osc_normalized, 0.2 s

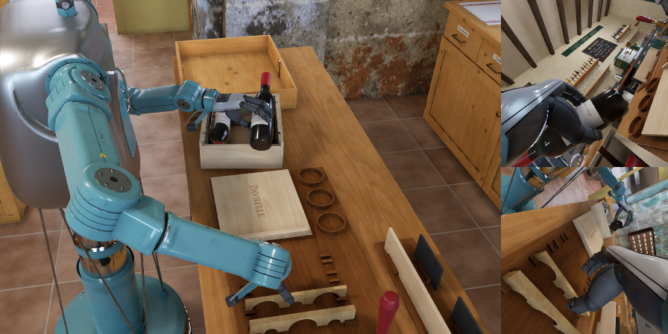R 384 -523 87, 40 -5 -91, 11 99 0, 63, tips 15 8 124, 21 86 125, 4 86 126. L 486 -28 152, 74 -34 -58, -36 53 -77, 53, tips 17 -11 125, 22 -79 125, 5 -79 126. Base. Camera 118 -1172 924, 23 76 -61, 96 -28 0

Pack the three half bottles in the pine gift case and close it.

[0.000, 0.000, 0.000, 0.000, 0.000, 0.000, -0.32, 0.000, 0.000, 0.000, 0.000, 0.000, 0.000, 0.000, 0.000, 0.000, -0.088, 0.167, -0.001, -0.173, 0.106, 0.082, 0.20, 0.000, 0.000, 0.000, 0.000, 0.000, 0.000, 0.000, 0.000, 0.000, 0.000, 0.000, 0.000]
